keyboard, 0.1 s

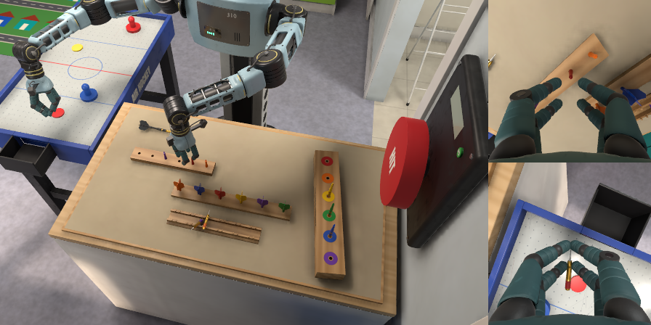R -720 1058 998, 6 94 -35, -98 0 -17, 0, tips 19 -5 131, 19 8 131, -19 10 131, -19 -11 131. L -197 1052 788, 0 100 2, 56 1 -83, 22, tips 19 19 131, 19 -19 131, -19 -19 131, -19 20 131. Base. Camera 1142, 0 81 58, 100 0 0

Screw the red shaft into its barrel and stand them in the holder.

L> d1 s1 x1
